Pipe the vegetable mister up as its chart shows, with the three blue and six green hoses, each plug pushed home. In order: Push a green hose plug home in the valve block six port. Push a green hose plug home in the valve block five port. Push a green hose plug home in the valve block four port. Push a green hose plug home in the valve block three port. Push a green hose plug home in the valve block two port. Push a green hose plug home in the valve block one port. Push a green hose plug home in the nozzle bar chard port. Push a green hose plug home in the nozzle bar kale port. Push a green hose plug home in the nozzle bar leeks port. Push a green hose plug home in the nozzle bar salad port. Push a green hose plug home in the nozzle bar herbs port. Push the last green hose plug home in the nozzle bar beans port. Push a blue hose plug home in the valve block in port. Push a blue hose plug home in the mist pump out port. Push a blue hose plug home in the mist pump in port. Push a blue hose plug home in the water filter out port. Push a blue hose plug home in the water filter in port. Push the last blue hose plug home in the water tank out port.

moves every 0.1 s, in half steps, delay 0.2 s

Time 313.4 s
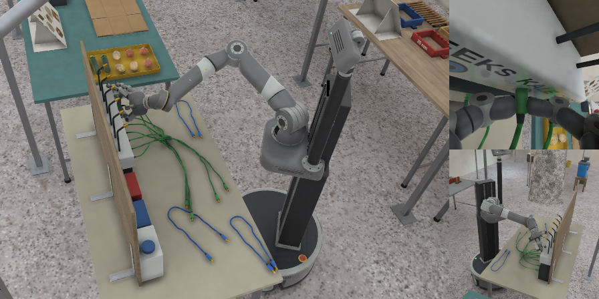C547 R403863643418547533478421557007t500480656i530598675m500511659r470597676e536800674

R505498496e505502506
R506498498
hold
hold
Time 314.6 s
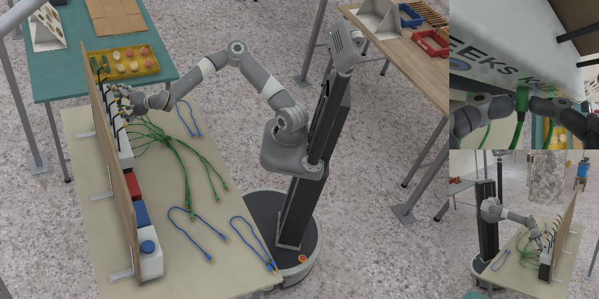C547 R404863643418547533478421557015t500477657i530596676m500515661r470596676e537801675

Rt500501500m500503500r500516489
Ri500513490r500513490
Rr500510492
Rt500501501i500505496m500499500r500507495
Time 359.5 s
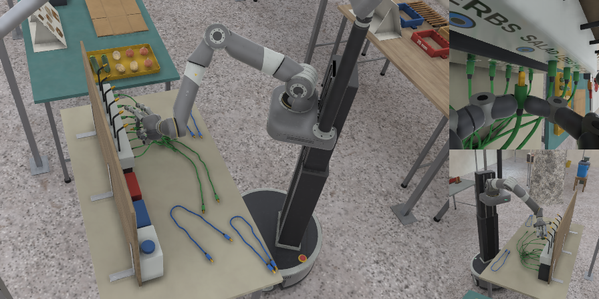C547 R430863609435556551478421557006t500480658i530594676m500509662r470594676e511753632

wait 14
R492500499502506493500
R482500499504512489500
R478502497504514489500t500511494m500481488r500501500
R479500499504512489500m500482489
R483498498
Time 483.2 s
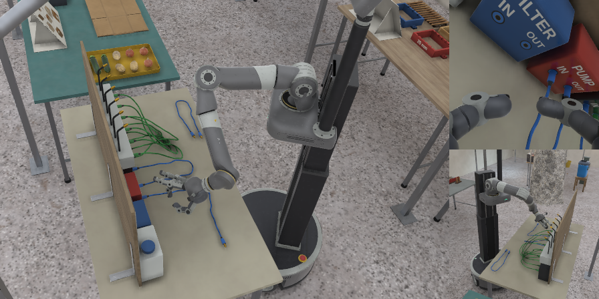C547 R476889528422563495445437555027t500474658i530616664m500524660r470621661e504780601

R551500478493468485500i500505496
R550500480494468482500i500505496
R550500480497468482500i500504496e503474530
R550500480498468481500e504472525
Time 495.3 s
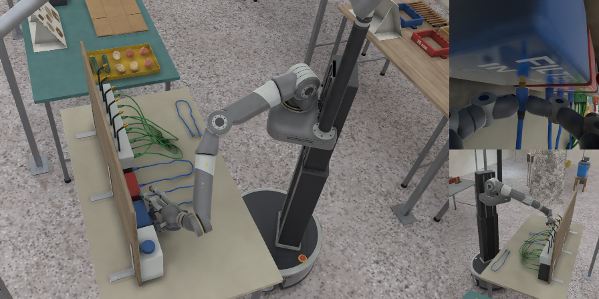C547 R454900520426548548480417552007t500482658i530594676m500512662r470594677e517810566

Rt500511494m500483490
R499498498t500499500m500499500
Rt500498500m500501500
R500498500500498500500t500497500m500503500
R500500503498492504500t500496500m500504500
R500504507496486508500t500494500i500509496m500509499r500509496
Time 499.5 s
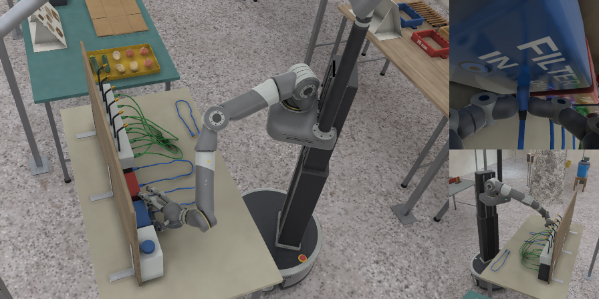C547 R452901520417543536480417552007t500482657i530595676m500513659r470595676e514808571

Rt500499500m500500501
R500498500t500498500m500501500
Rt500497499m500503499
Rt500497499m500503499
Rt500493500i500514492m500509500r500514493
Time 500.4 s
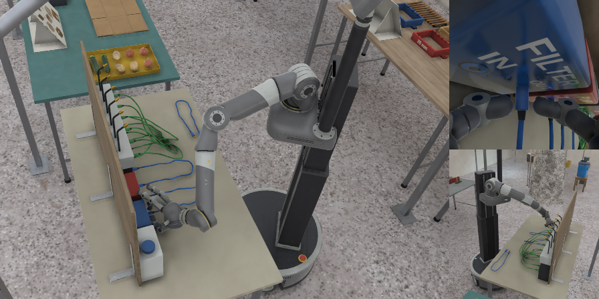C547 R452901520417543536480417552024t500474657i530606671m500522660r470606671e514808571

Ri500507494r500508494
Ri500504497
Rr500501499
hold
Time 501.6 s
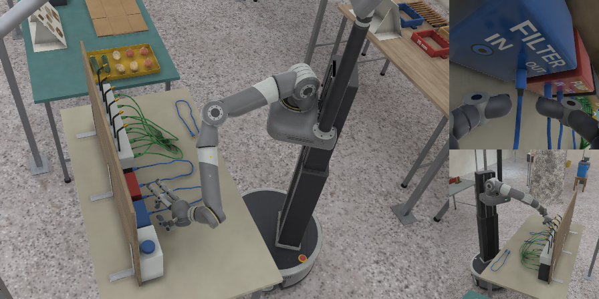C547 R462896519418547533477421557025t500474658i530624657m500523660r470623659e512803574

R562490578492486493500e475466579
R563492585494484495500e479466581
R564494587495484494500e483468583
R567494587496484491500e489472584
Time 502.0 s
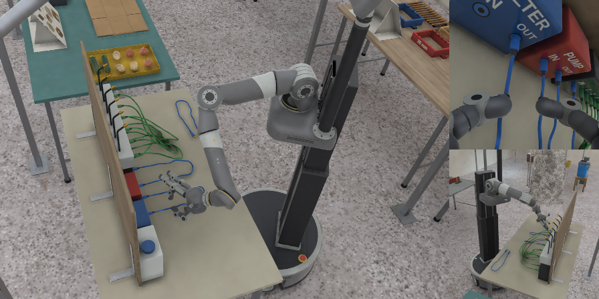C547 R476892530418553521468427561025t500474658i530624657m500523660r470623659e506795589

R564494587496484491500e494470580
R562494588495484494500e498474577
R560496588497482492500e502472579
R554496590496480491500
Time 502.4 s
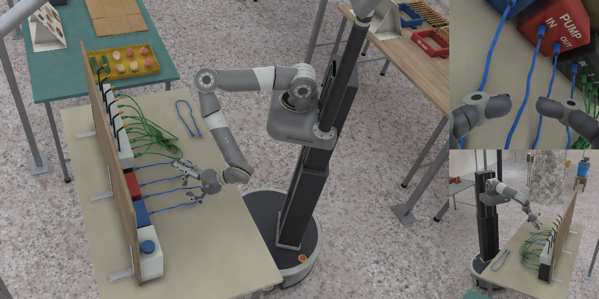C547 R490890548419559507456432559025t500474658i530624657m500523660r470623659e503788608

R539496596494478489500
R525498599495474486500
R516500596496472485500
R509500591496474485500
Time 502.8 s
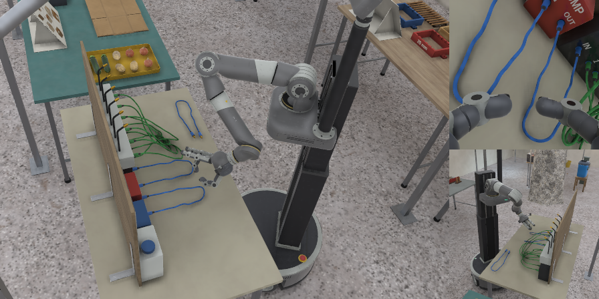C547 R502889568423564492443438553025t500474658i530624657m500523660r470623659e505778626

R507500588496474485500
R507500588498474484500
R507500585499474486500
R506500584499474486500
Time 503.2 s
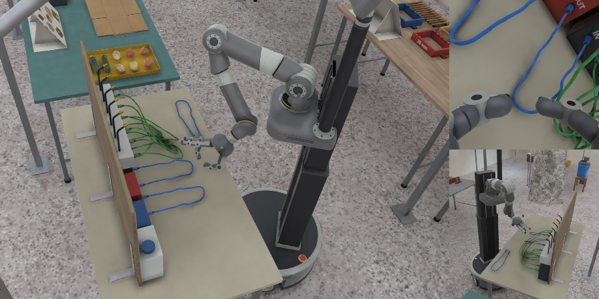C547 R505889588433570476427446542025t500474658i530624657m500523660r470623659e512757640

R506500584501476484500
R504500585502476486500e539446525
R503500583502474486500e532458516
R503502583503474485500e518466494
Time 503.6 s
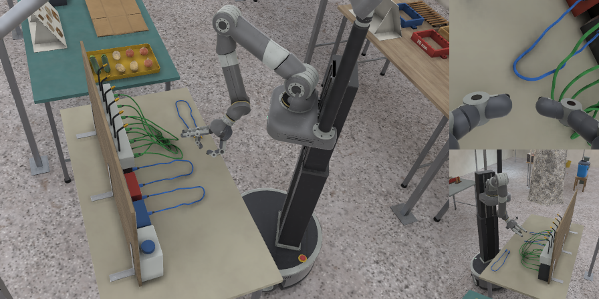C547 R507889606447577464415454527025t500474658i530624657m500523660r470623659e522742649

R501502587505474486500e498478471
R498502590505472486500e480494455
R487506588505470484500e474508457
R474512588508468484500e474520469
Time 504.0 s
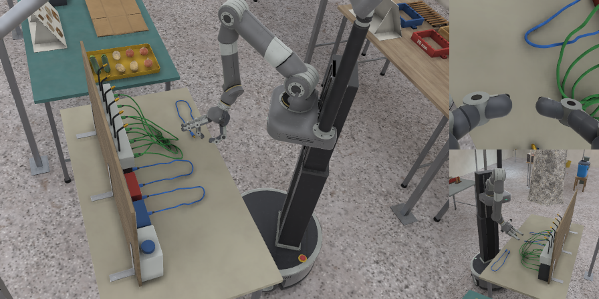C547 R509890624462582457408462509025t500474658i530624657m500523660r470623659e526735648

R461518588509468486500e471532475
R453522584511468484500e466544476
R450522576511468484500
R450520573510468487500
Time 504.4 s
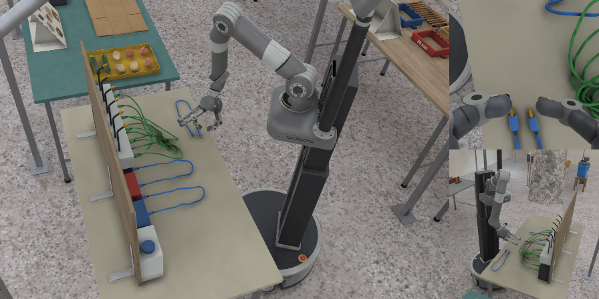C547 R505892643482587454405473485025t500474658i530624657m500523660r470623659e520739642

R459518562510474490500
R472512542508482494500
R484506522506490498500
hold
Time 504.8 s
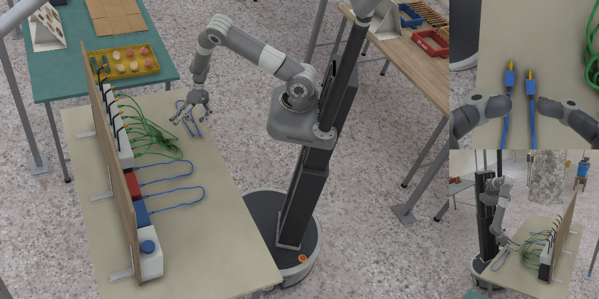C547 R496896660502591458409484462025t500474658i530624657m500523660r470623659e514750639

hold
hold
hold
R504488499501502502500
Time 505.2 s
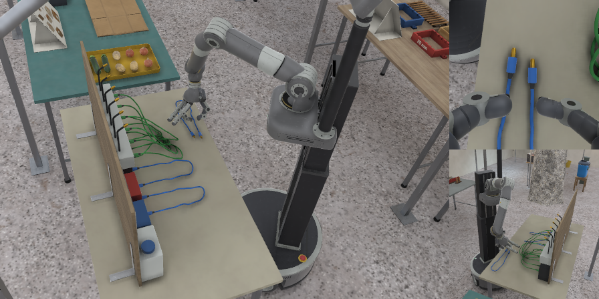C547 R494897663505592461410487458025t500474658i530624657m500523660r470623659e513752638

R508474501504506505500
R518468501507512510500
R526474501510516513500
R527502502511516514500
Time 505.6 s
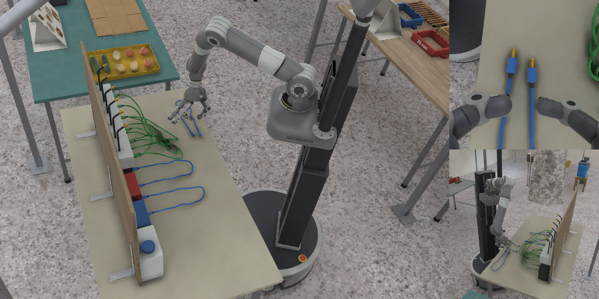C547 R495895663502592462410485460025t500474658i530624657m500523660r470623659e514749637

R525532503511514511500
R520540503508510507500
R511532501504506505500
R504518499
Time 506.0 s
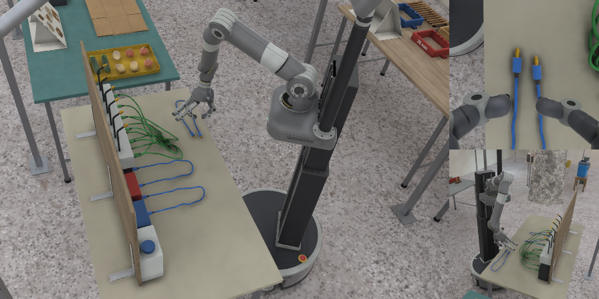C547 R500895663489595470407479469025t500474658i530624657m500523660r470623659e517742639

hold
R500500500
hold
R499500498502500499500
R498506494500494497500
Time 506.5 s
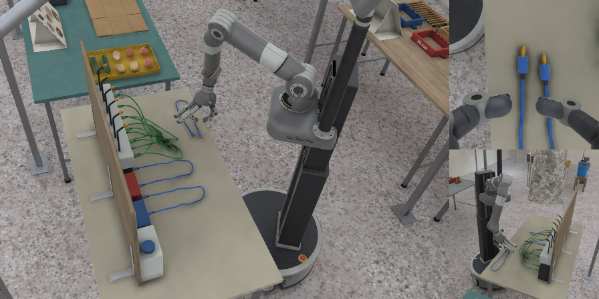C547 R501899663486595472407478471025t500474658i530624657m500523660r470623659e517744641

R499514488502484496500
R500522480504474495500
R501526474502468493500
R499528473504466492500
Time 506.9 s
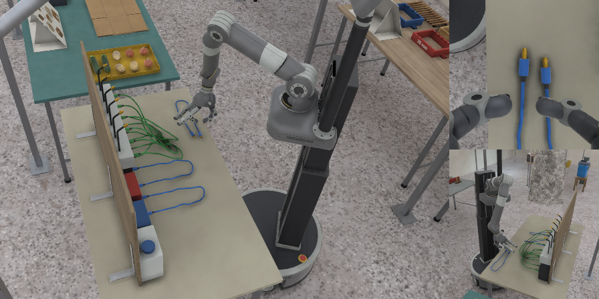C547 R501901662490595472408480466025t500474658i530624657m500523660r470623659e516746639

R499528476505468494500
R499530476504474495500
R501530479504480495500
R499528488503490498500
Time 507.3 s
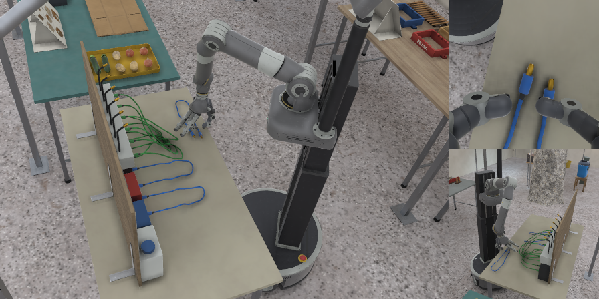C547 R501907657501596473419485443025t500474658i530624657m500523660r470623659e511752631

R501526494
R502520499
R500512500
R497508500
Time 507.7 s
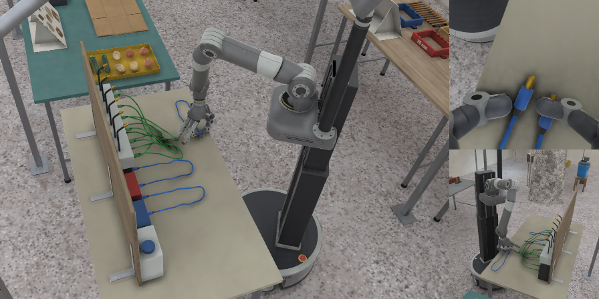C547 R501913653506597475424488436025t500474658i530624657m500523660r470623659e508758628

Rt500503501m500496500r500502498
hold
Rm500496501
Rt500502502m500496501
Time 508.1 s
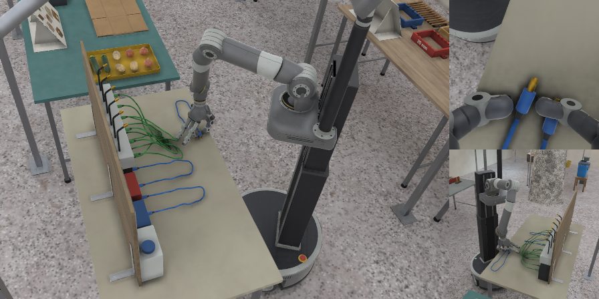C547 R502914654506597476424489436023t500476657i530624657m500522659r470623659e508759628

Rt500502502m500496501
Rt500502501m500496500
Rt500503501m500495500
Rt500498501m500499500
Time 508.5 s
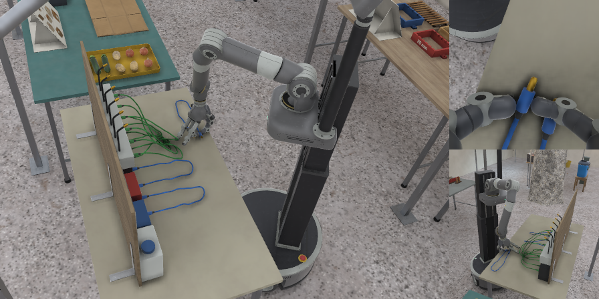C547 R502914654506597476424489436015t500479657i530624657m500517660r470622660e508759628

Rt500505498i500498501m500489494r500501499
Rt500511494i500495504m500479486r500497502
Rt500518491i500493506m500471480r500494505
Ri500492506r500493506
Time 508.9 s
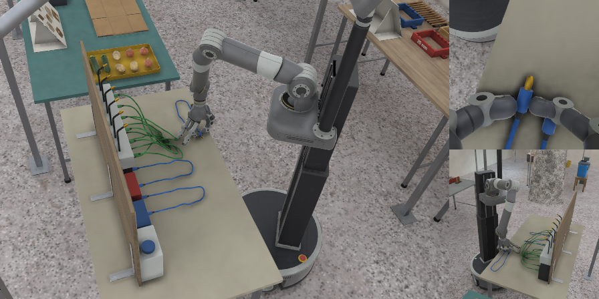C547 R502914654506597476424489436011t500480656i530624658m500514660r470622660e508759628

Rt500517491i500492506r500494504
Ri500492506r500495503
Ri500492505r500495503
Ri500492505r500493504
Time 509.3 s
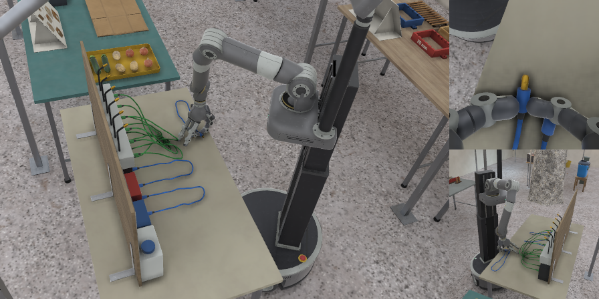C547 R502914654505597476424488436006t500483656i530614665m500512659r470612667e508759628

Ri500492505r500492505
Ri500492505r500492505
hold
hold
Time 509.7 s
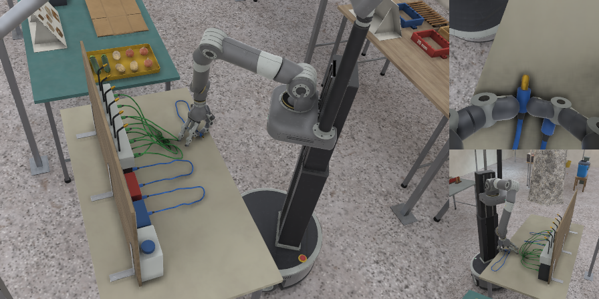C547 R501914654505597475424488436006t500483656i530605671m500512659r470608669e508759629

R500506500
R500506500500500497500
R500500500
R502490499
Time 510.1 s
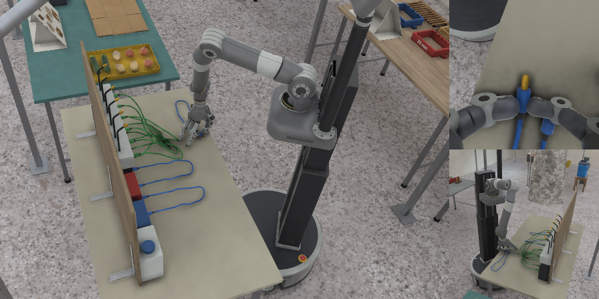C547 R501914654505597475424487436006t500483656i530599675m500512659r470608670e508758629

R502478493
R506470485t500515492i500499500m500474482r500496502
R507476482t500512494i500498501m500478486r500496502
R503488490t500508496i500496502m500483490r500494503
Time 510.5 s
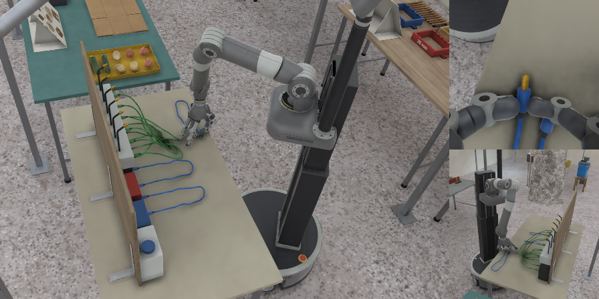C547 R501912653505597475424488436006t500483656i530599675m500512659r470603673e509756628

Rt500506497i500496502m500487492
Ri500498500r500497501
Ri500500499
R505496486i500500499
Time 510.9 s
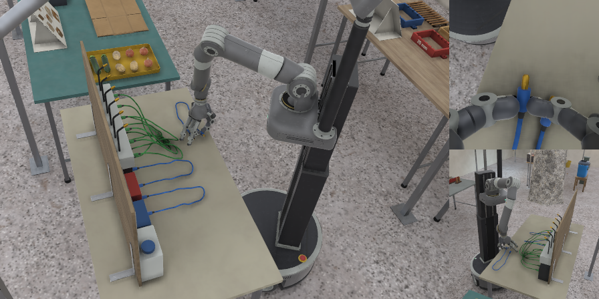C547 R502909651506597475424488436007t500483656i530596677m500513660r470597676e509753626

R512490463500502500500i500499500r500499500
R520488444
R525494433501504502500
R525498431501504502500
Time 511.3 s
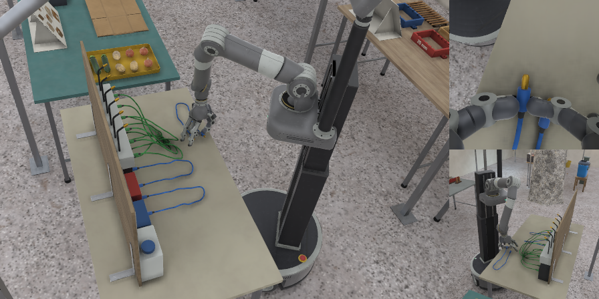C547 R504908647506597475424488436007t500482656i530594676m500513660r470595676e510751624

R526500432500504500500t500507497m500485491
R525500431500504500500t500506497m500486492
R525500431500504500500t500507497i500501500m500485491
R525500431500504500500
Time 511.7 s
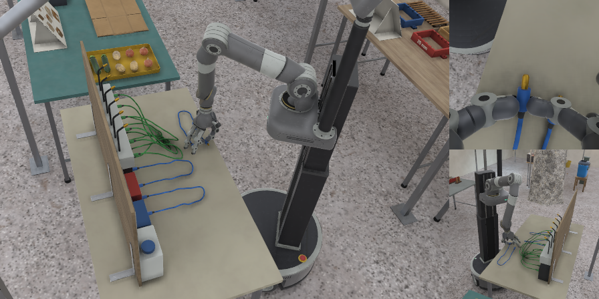C547 R509907632504597476422488439007t500482656i530594676m500513660r470594676e511746618

R525498431500504500500
R526500432500504500500
R525500431500504500500t500509495m500482488
R525500431500506500500t500511494m500479486
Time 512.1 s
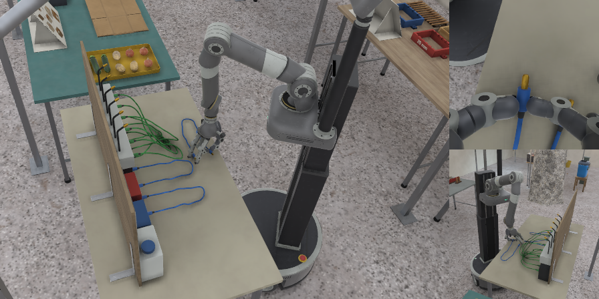C547 R514907617503597476420488441007t500482657i530595676m500512660r470594676e512743613

R523500432t500513493m500477484
R525500431500504500500t500517491m500473482
R525500431500504500500t500518490m500471479e507500430
R525500431500504503500m500470479e508502426
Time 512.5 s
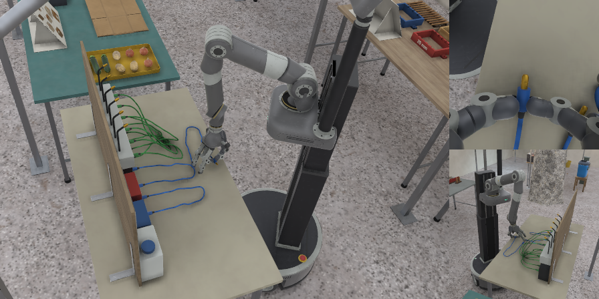C547 R520907602502597476418488444006t500482656i530595676m500512660r470594676e512742606

R527498429500504503500t500518489m500469478e512500430
R526498432500504500500e515500431
R525500431500504500500
R524500429500504500500
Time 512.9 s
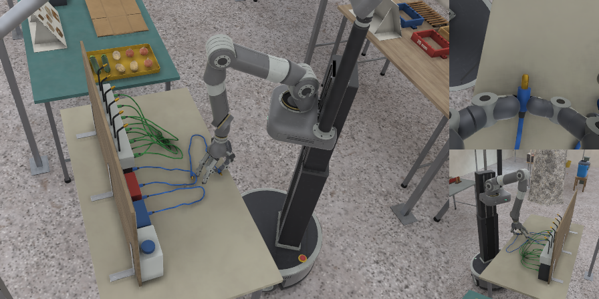C547 R526907586501597477416488447006t500483657i530595676m500512661r470594676e514742590

R525500431500504500500
R526500432500504500500
R526500432501504502500
R525500431501504502500
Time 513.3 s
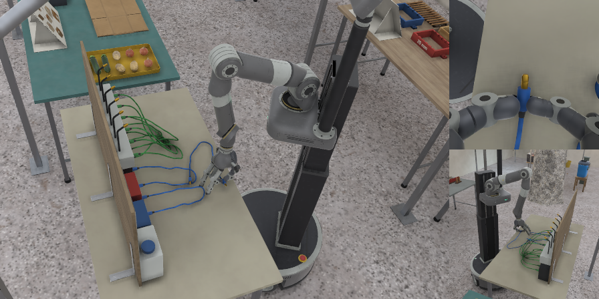C547 R531907571500597477414488450006t500483657i530595676m500512661r470594676e519742576

R525498431500504500500
R523498432500504500500e539496442
R523500432500504500500
R525500431501504502500
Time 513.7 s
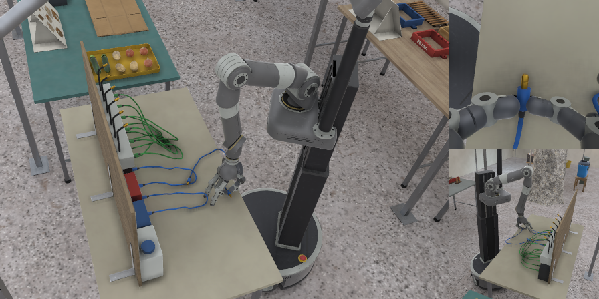C547 R537907555499597478413488453006t500483657i530595676m500512661r470594676e526742563

R525500431501504502500
R527500429498504501500
R525500431498504501500
R526500432500504500500
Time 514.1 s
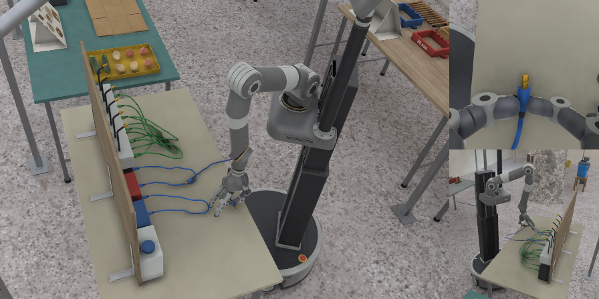C547 R543907538498598478411488456006t500483657i530595676m500512661r470594676e537741548

R525498431500504500500
R523498432501504502500
R523498432501504502500
R525500431500504500500
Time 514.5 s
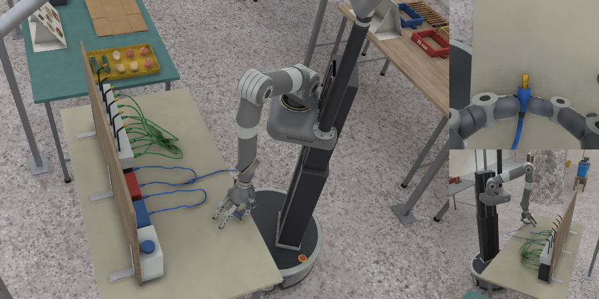C547 R548907525497598478410488459006t500483657i530595676m500512661r470594676e545741542

R526500432500504500500
R526500435500504500500
R524502436501504502500
R520508444
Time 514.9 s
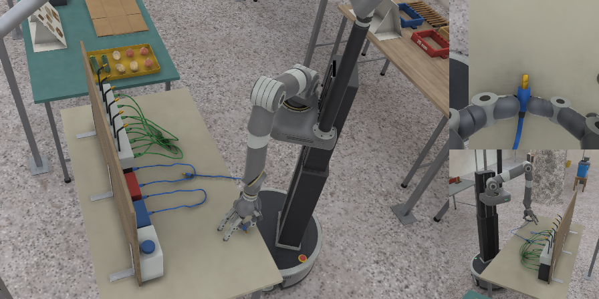C547 R553907509496598479408488462006t500483657i530595676m500512661r470594676e555741534

R514512456
R512516466t500518490i500499500m500471479r500499500
R511520471t500515492i500496502m500475483r500496501
R507518477t500512494i500493503m500480487r500494502
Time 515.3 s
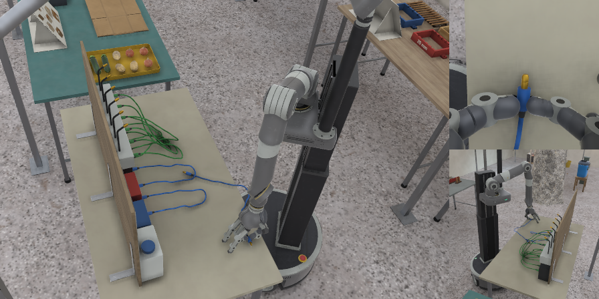C547 R558909496495598480408488464006t500483657i530595676m500512661r470594676e565745527

R506512485t500509495i500496502m500483490r500497501
R502506493499502498500t500505498i500500499m500491496r500501500
Rt500501500i500504498m500499500r500501500
Rt500499500m500501500
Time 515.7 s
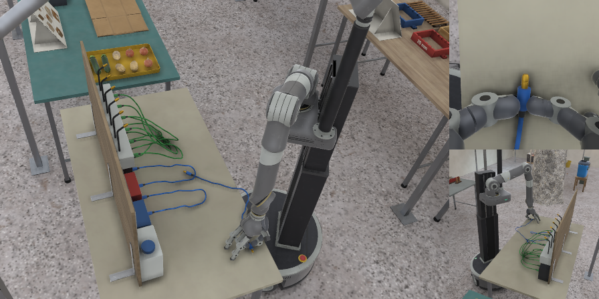C547 R559912492495598480408488464006t500483657i530590679m500512661r470591677e567748525

R500502500t500497499m500503499
Rt500496499m500503499
Rt500492500i500509496m500509500r500507497
Ri500517491m500509499r500515493
